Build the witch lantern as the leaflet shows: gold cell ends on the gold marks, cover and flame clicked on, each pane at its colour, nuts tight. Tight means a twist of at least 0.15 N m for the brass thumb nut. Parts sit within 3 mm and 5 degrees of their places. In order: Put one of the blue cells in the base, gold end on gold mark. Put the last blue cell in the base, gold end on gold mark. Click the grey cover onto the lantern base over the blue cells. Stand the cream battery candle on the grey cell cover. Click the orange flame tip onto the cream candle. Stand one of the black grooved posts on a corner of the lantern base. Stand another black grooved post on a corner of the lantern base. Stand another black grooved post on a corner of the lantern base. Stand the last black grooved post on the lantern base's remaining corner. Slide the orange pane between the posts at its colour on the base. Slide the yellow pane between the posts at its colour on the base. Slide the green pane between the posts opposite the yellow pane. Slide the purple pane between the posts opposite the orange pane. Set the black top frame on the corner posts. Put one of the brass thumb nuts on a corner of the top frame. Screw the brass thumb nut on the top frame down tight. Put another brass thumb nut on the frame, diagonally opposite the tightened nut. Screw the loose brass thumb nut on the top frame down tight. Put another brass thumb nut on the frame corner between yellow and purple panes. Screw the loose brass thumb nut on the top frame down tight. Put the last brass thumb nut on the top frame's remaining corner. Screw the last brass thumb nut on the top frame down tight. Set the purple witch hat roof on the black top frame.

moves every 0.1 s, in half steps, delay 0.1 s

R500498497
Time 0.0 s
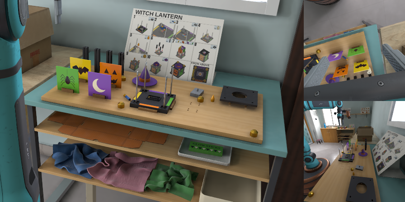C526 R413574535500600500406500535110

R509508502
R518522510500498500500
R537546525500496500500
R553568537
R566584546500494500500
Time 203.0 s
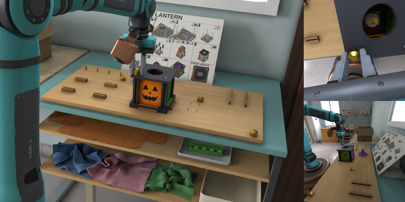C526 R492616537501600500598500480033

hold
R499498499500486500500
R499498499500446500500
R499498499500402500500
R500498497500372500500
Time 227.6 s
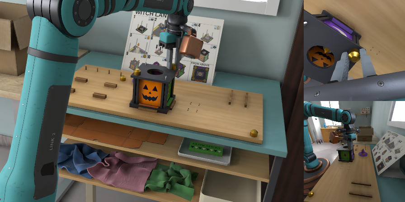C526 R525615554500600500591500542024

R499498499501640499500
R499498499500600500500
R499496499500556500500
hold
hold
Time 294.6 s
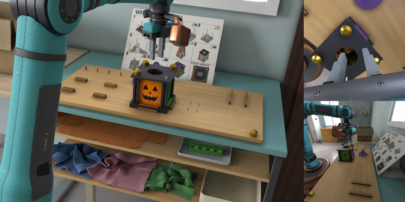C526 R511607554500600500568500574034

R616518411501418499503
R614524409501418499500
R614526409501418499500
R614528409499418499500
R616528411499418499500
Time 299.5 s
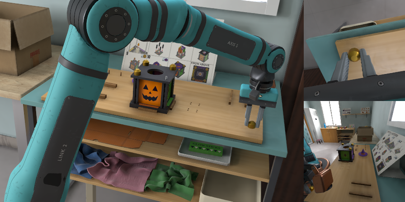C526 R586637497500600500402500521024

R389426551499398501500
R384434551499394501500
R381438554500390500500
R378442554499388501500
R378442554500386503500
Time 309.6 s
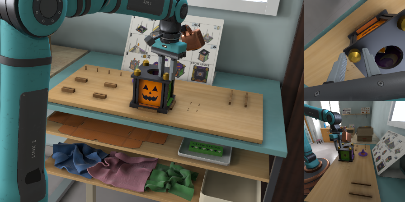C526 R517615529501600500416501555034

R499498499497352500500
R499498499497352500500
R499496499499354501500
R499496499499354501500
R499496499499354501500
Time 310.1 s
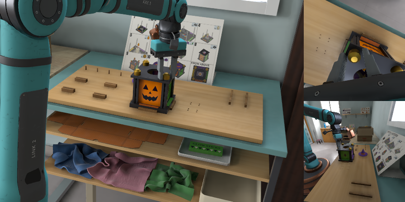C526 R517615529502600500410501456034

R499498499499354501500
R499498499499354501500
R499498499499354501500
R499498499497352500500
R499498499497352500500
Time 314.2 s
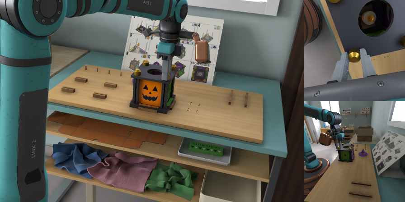C526 R517615529501600500542500591024

R500498497503648500500
R500498497503646500500
R500498497503646500500
R500498497501646499500
R499498499501626499500
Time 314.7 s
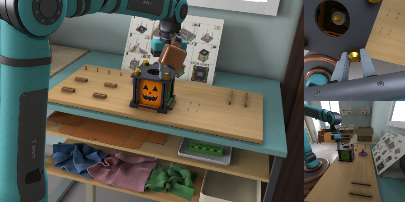C526 R517615529501600500599499510024

R499498499501584499500
hold
hold
hold
hold
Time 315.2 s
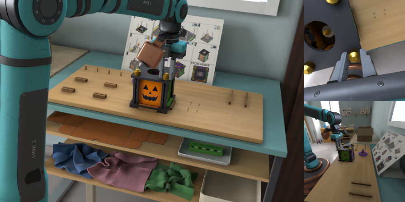C526 R517615529501600500593499464024

R500496497500500500510
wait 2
R499498499
R497498500500496500500
R497498500500460500500
R499498499500414500500
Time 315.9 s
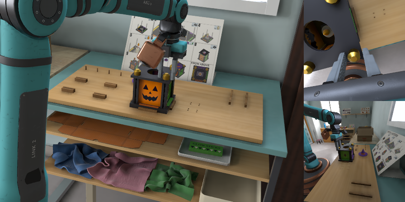C526 R518615529501600500593499464034

R499498499499376499500
R499498499499360499500
R499498499499354499500
R499498499499354499500
R499496499499354499500
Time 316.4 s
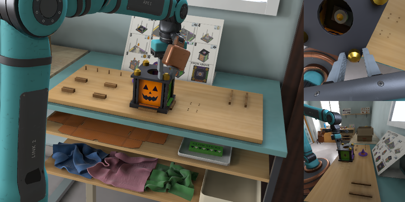C526 R517615529501600500592499539034

R497496497497354500500
R497496497497354500500
R499498499499352501500
R499498499500352500500
R499498499500352500500
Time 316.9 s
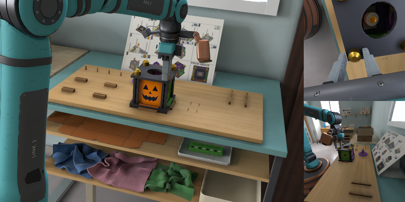C526 R517615529501600499515501599034

R499498499500354500500
R499498499500354500500
R499498499500354500500
R499496499500354500500
R499496499500354500500
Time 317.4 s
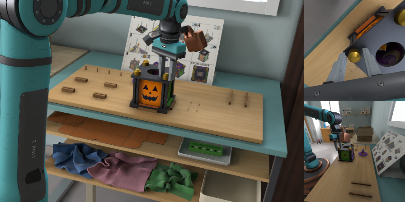C526 R517616529501600500423501563034

R499498499499354501500
R499498499497354500500
R499498499497352500500
R499498499499352501500
R499498499499352501500
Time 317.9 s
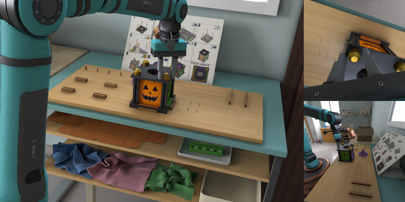C526 R517615529501600500406501467034

R499498499499354501500
R499498499499354501500
R499496499497354500500
R499498499497354500500
R499498499497354500500
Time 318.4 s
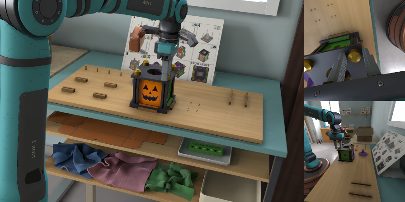C526 R517615529501600500480500402034

R499498499499358501500
R499498499499394501500
hold
R499498499499476499500
hold
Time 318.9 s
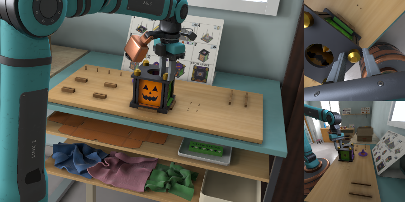C526 R517615529501600500561500420034

R499496499
hold
R499496499500502500466
hold
R499498499
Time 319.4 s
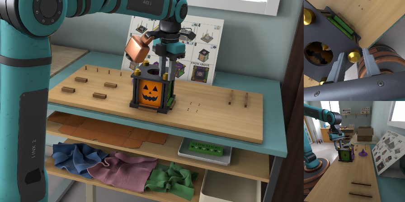C526 R517615529501600499563499422034

hold
hold
hold
R499498499500520500500
R499498499503562500500
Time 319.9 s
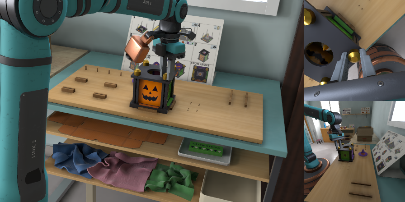C526 R517615529501600499562499422024

R499498499503606500500
R499498499503632500500
R499498499503642500500
R499498499503646500500
R499498499504646498500
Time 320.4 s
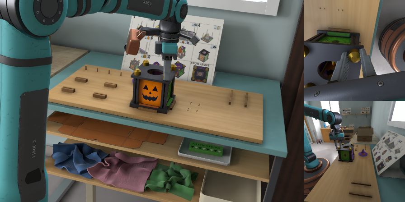C526 R517615529501600499492499400024

R499498499504648498500
R499498499504646498500
R499498499503646497500
R499498499503646497500
R499498499503646497500
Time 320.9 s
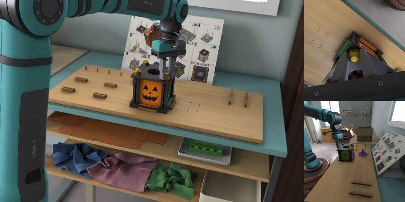C526 R517615529500600499410500456024

R499498499503648497500
R499498499503648497500
R499498499501648499500
R499498499501646499500
R499498499501646499500
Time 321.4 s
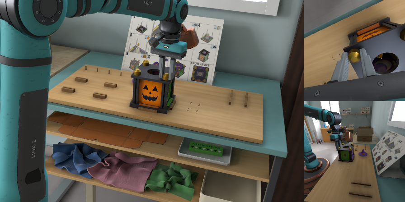C526 R517615529500600500416500554024

R499498499501646499500
R499498499501646499500
R499498499501646499500
R499498499501646499500
R499498499501646499500
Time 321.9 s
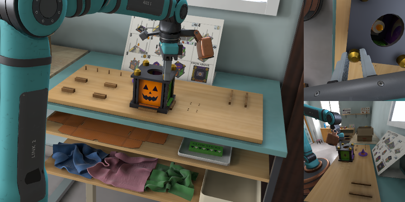C526 R517616529501600500503500600024

R499498499503648500500
R499498499503648500500
R499498499503648500500
R499498499503646500500
R499498499503646500500
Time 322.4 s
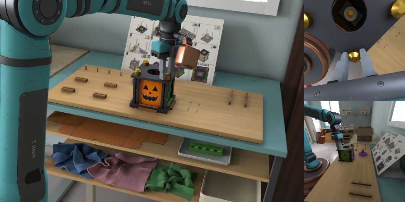C526 R517616529501600500587499549024

R499498499503646500500
R499498499501626501500
R499498499500584500500
hold
hold
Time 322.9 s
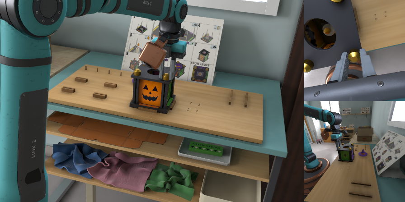C526 R517616529501600500594499467024

hold
hold
R499498499500500500510
hold
hold
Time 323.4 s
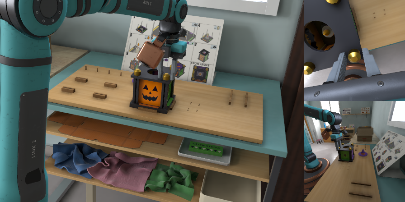C526 R517616529501600500593499464034

hold
R499496499500494500500
R499496499500458500500
R499498499500414500500
R499498499500378500500
R499498499500360500500
R499498499497354500500
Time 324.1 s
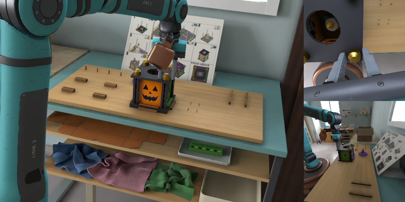C526 R517616529501600500600499500034

R499498499499354499500
R499498499499354499500
R497496497499354499500
R497496497499354499500
R499496499499352499500
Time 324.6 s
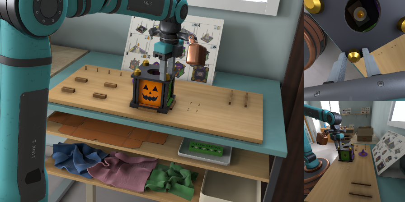C526 R518616529501600500553500585034

R499498499500352500500
R499498499499352501500
R499498499499354501500
R499498499500354500500
R499498499500354500500
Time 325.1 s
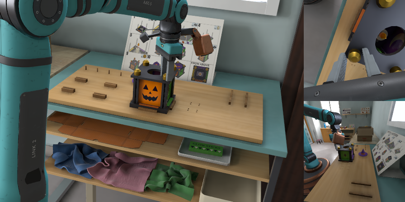C526 R517616529501600499454501589034

R499496499500354500500
R499496499499354499500
R499498499500354500500
R499498499499354501500
R499498499499354501500
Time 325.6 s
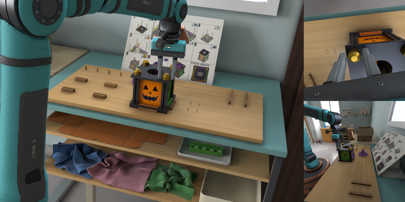C526 R517616529502600500400502507034

R499498499497352500500
R499498499497352500500
R499498499497352500500
R499498499499354501500
R499498499499354501500
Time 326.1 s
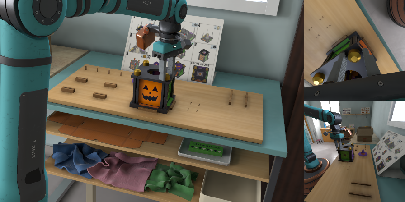C526 R517616529502600500443501418034

R500496497499354501500
R499496499497354500500
R499498499497358500500
R499498499497394500500
R499498499
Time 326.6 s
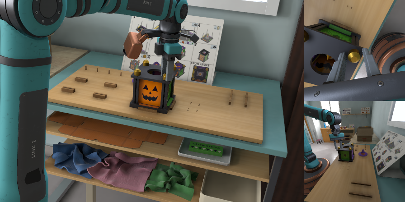C526 R517616529501600500540500409034

R499498499500476500500
hold
hold
hold
hold
